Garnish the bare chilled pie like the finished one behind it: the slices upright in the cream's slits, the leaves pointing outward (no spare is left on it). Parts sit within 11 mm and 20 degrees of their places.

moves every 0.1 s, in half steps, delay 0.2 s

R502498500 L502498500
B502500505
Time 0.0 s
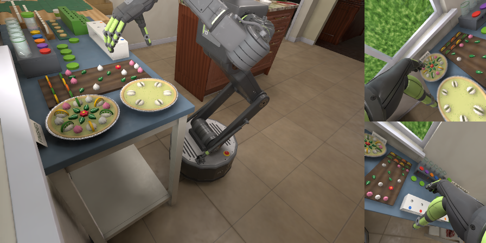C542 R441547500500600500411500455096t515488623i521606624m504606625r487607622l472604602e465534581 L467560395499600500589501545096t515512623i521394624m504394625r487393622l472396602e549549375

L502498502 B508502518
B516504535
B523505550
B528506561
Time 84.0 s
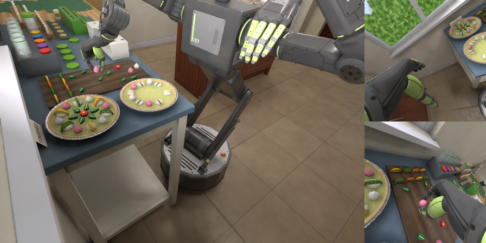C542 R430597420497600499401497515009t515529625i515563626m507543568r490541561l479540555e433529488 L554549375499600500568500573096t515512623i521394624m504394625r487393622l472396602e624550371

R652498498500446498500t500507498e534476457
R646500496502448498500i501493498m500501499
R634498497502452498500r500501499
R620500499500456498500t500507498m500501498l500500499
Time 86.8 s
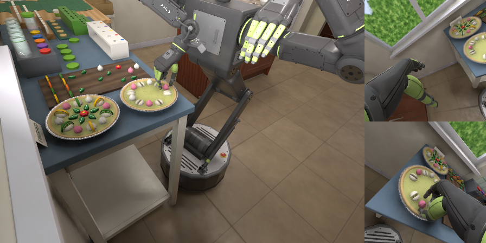C542 R494608417499600499420498440020t515523624i515570625m507544571r490542563l479539558e452526460 L554549375499600500568500573096t515512623i521394624m504394625r487393622l472396602e624549371

R498460504500498500500t500499500i500501500r500499501
R493466511500490500500m499499501
R486476519500478498500r500499501
R471482537500460498500m500499501e447492575
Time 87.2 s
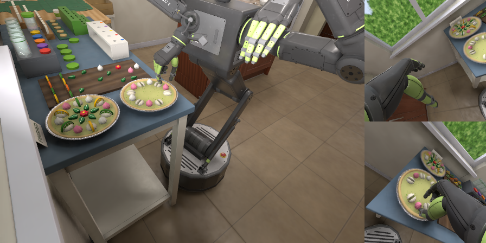C542 R494601417499600499421498439020t515523624i515571625m507544573r490541565l479539559e452523463 L554549375499600500568500573096t515512623i521394624m504394625r487393622l472396602e624549371

R455484551502444500500e426500614
R436490542502436500500e419518642
R424498525502432498500e424540656
R426500527500434498500e441554656
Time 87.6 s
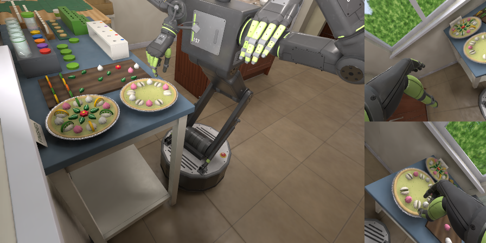C542 R487597425499600499446499416020t515522624i515571625m506543574r490540566l479539559e440521480 L554549375499600500568500573096t515512623i521394624m504394625r487393622l472396602e624549370

R438500546500440500500e462554650
R452500563500446500500
R456498566500450500500
R458500570500448500500
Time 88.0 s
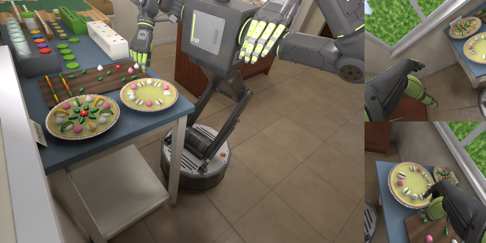C542 R472597433500600499489499401020t515522624i515571625m507543574r490540566l479539559e428531514 L553549375499600500568500573096t515512623i521394624m504394625r487393622l472396602e625550371

R467504575500444500500
R475508579498442500500
R477512577498440500500
R470524569500438500500
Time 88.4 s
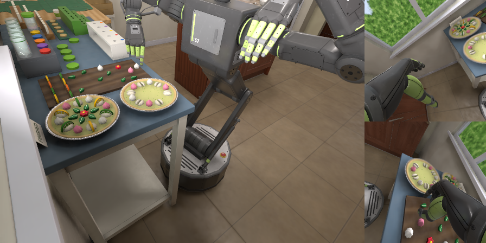C542 R464598449500600498528498404020t515522624i515571625m507543574r490540566l479539559e430545542 L554549375499600500568500573096t515512623i521394624m504394625r487393622l472396602e625550371

R463534556500440500500
R467528537500452500500
R478518522502470500500
R491508511502486502500
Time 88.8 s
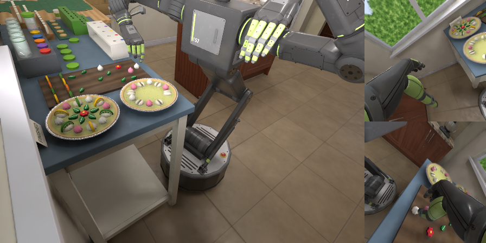C542 R457603463501600497565497424020t515522624i515571625m507543574r490540566l479539559e436556555 L554549375499600500568500573096t515512623i521394624m504394625r487393622l472396602e625550371

hold
hold
R500498500500500500500
hold
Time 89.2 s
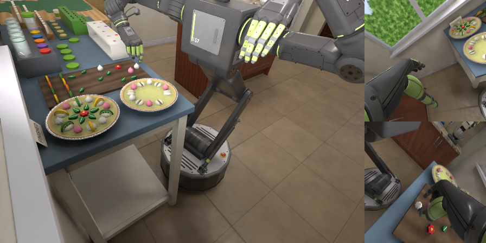C542 R455605465500600498572498431020t515522624i515571625m507543574r490540566l479539559e436557555 L554549375499600500568500573096t515512623i521394624m504394625r487393622l472396602e625550371

R498502500
R498518500
R498532500
R498532500
R500524500t500504500i499496500
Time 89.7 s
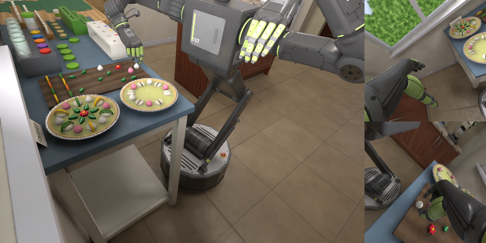C542 R455608465501600498572498431020t515522624i515571625m507543574r490540566l479539559e436557555 L554549375499600500568500573096t515512623i521394624m504394625r487393622l472396602e625549371

R500516500
R500510500t500504500i500495500
Rt500504500i500495500
Ri500495500
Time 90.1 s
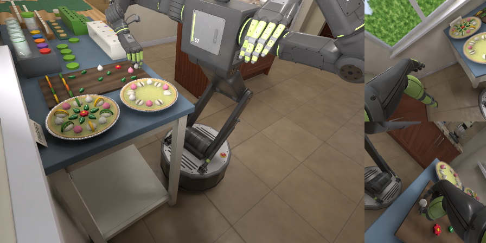C542 R455613465501600498572498431015t515526624i515568625m507543574r490540566l479539559e435558555 L554549375499600500568500573096t515512623i521394624m504394625r487393622l472396602e625550371

Rt500504500i500495500
Rt500504500i501495500
R500498500t500501500i500499500
R500492500t500505499i501495499m500500499r500500499
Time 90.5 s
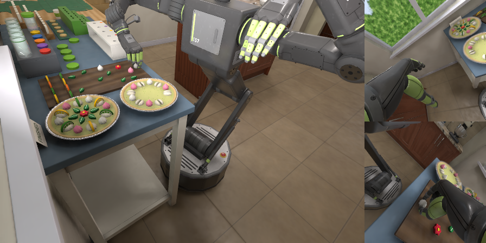C542 R455613465500600498572498431012t515527624i515564626m507543574r490540566l479539559e435558555 L554549375499600500568500573096t515512623i521394624m504394625r487393622l472396602e624549371

R500482500t501506498i501494498m500500497r500500497l501500498
R500466500t501507498i501493498
R502458498i501493498m500500497r500500497l501500497
R505466491t500507499m500500497r500500497
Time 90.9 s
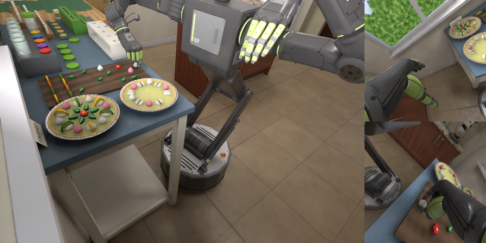C542 R455610465501600498572498431010t515528624i516562626m507543572r490541564l479539558e435558555 L554549375499600500568500573096t515512623i521394624m504394625r487393622l472396602e625550371

R510472483502496500500m500500497l500500498
R521464468502492500500m500500497r499501498l500501498
R531456449500490500500e474454440
R543468428500488500500e469444411
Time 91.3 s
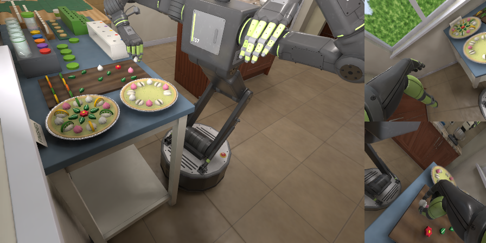C542 R456603462501600499574499433010t515528624i516562625m507543569r491540561l479539556e434556553 L554549375499600500568500573096t515512623i521394624m504394625r487393622l472396602e625550371

R556482408500486500500m500501499r500501499l500501499e469444382
R568494393500486500500e475450360
R573498385500484500500e487458347
R575500382498482500500e505470341
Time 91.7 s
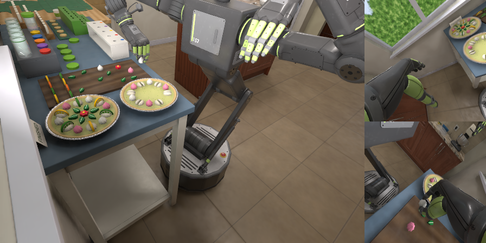C542 R467597445501600499580499440010t515528625i516562625m507544567r490542560l479540554e427544534 L554549375499600500568500573096t515512623i521394624m504394625r487393622l472396602e624550371

R573500385498484500500e519482345
R570500391498484498500e529492361
R563500402498486498500
R551512421498488500500
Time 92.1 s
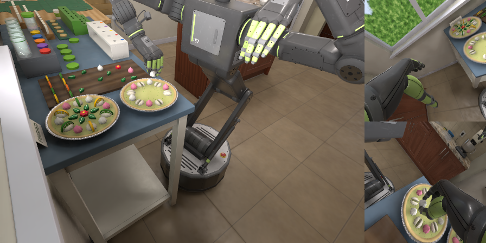C542 R483597419500600500587500451010t515528625i516562625m507544567r490542559l478541554e427537499 L554549374500600500568500573096t515512623i521394624m504394625r487393622l472396602e624550371

R538520440498490500500
R524520460498494500500
R514514479498496500500
R505506493e507502487
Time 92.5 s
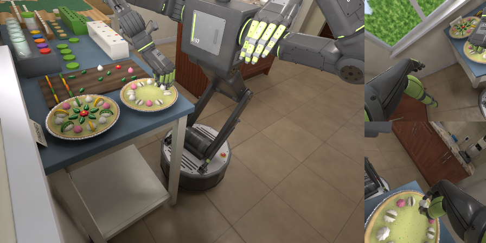C542 R494600402501600500591499459010t515528625i516562625m507544567r490542559l478541554e434539476 L554549374499600500568500573096t515512623i521394624m504394625r487393622l472396602e624549371

Rt502507498e504494498
R498498502
hold
hold
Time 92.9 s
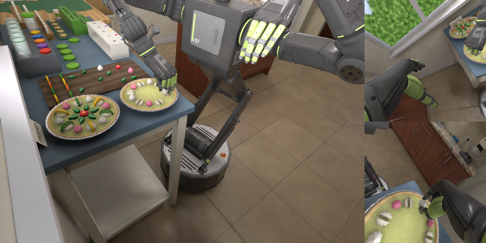C542 R495602400501600499592499460010t515528624i516562625m507544567r490542559l478541554e436540473 L554549375499600500568500573096t515512623i521394624m504394625r487393622l472396602e624549371

hold
R498498502
hold
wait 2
R502508502
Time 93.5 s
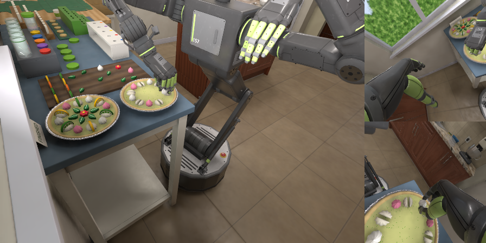C542 R495602400501600499592499460010t516528624i516562625m507544567r490542559l478541554e436540473 L554549375499600500568500573096t515512623i521394624m504394625r487393622l472396602e624550370

R506520501498500500500
R506526501
R502524502t500505499i501495499
R500516504t500502500i500498500
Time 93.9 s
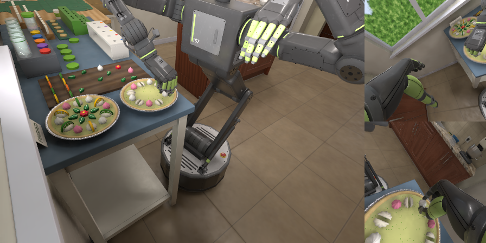C542 R495604399501600499592499460010t516528624i516562625m507544567r490542559l478541554e436542472 L554549375499600500568500573096t515512623i521394624m504394625r487393622l472396602e624550370

R498508504t500499500i500501500
Rt500497500i500503500
R500500502t500495500i500505500
Rt500495500i500507500m500499503r500499503l500499502
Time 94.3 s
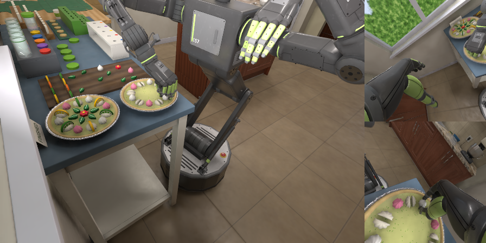C542 R496608399501600499592499460012t516527624i516563626m507544567r490542559l478541554e435544471 L554549374499600500568500573096t515512623i521394624m504394625r487393622l472396602e624550370

Rt499498500i499505500m500499505r500498503l501498503
Rt499500500r500498504
R498496502m499500504r500499503l501499503
R500488502l500500502
